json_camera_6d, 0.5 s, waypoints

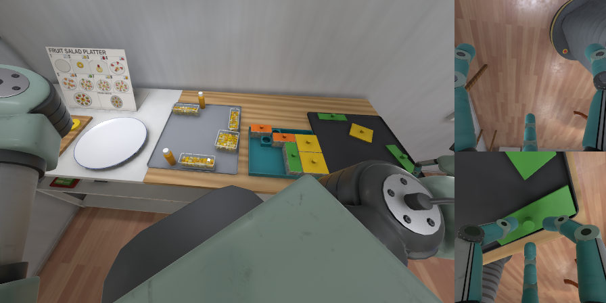R 740 112 571, 0 58 81, 48 71 -51, 38, tips 0 -27 147, 23 13 146, -24 14 147. L -470 208 233, 0 58 81, 85 -42 30, 142, tips 0 82 147, 71 -41 147, -71 -41 147. Base. Head -31 54. Camera 583, 0 -58 -81
{"right": {"position": [0.740, 0.112, 0.571], "rotation": [0.877, -0.392, 0.278, 0.480, 0.713, -0.511], "gripper": 0.038, "thumb": [0.000, -0.027, 0.147], "index": [0.023, 0.013, 0.146], "middle": [-0.024, 0.014, 0.147]}, "left": {"position": [-0.470, 0.208, 0.233], "rotation": [-0.519, -0.694, 0.499, 0.855, -0.423, 0.301], "gripper": 0.142, "thumb": [0.000, 0.082, 0.147], "index": [0.071, -0.041, 0.147], "middle": [-0.071, -0.041, 0.147]}, "base": [0.000, 0.000, 0.000], "head": [-0.546, 0.948]}

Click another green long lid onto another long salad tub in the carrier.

{"right": {"position": [0.738, 0.122, 0.585], "rotation": [0.877, -0.392, 0.276, 0.480, 0.712, -0.513], "gripper": 0.028, "thumb": [0.000, -0.021, 0.147], "index": [0.019, 0.011, 0.146], "middle": [-0.020, 0.012, 0.147]}, "left": {"position": [-0.470, 0.208, 0.233], "rotation": [-0.520, -0.694, 0.498, 0.854, -0.425, 0.299], "gripper": 0.142, "thumb": [0.000, 0.082, 0.147], "index": [0.071, -0.041, 0.147], "middle": [-0.071, -0.041, 0.147]}, "base": [0.000, 0.000, 0.000], "head": [-0.543, 0.948]}
